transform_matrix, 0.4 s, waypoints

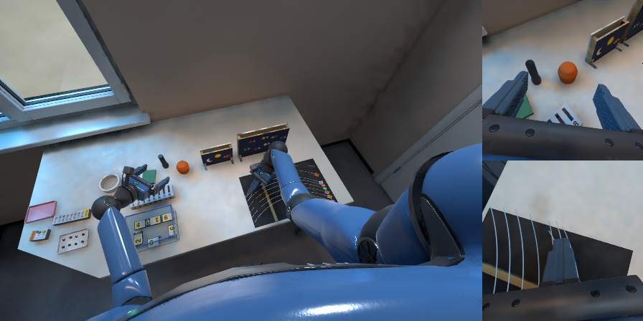R 471 -177 26, -29 56 -78, 89 46 0, 0. L 579 194 168, 69 -51 -51, -67 -72 -17, 94. Base. Head -16 57. Camera 98 -19 893, 52 -15 -84, -28 -96 0
right matrix: -0.363 0.886 -0.290 0.471 0.690 0.464 0.556 -0.177 0.627 0.002 -0.779 0.026; gripper: 0.000
left matrix: 0.283 -0.668 0.688 0.579 -0.461 -0.724 -0.513 0.194 0.841 -0.171 -0.513 0.168; gripper: 0.094
base: 0.000 0.000 0.000
head: -0.280 0.995

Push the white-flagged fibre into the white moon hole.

right matrix: -0.569 0.819 0.071 0.480 0.603 0.357 0.713 -0.204 0.559 0.449 -0.697 0.141
head: -0.278 0.995
